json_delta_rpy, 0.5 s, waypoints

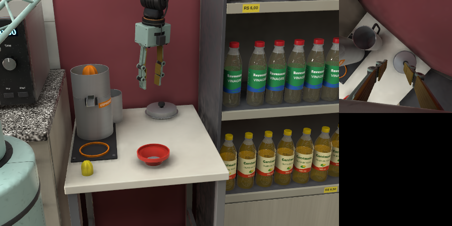R 880 -453 163, 6 7 -100, 55 -84 -2, 66. Camera -703 -308 703, 91 -13 -40, -14 -99 -1

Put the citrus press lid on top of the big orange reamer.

{"arm": {"position": {"x": 29.0, "y": -48.8, "z": -66.0}, "rotation": {"roll": -0.8, "pitch": -1.5, "yaw": -0.1}}}
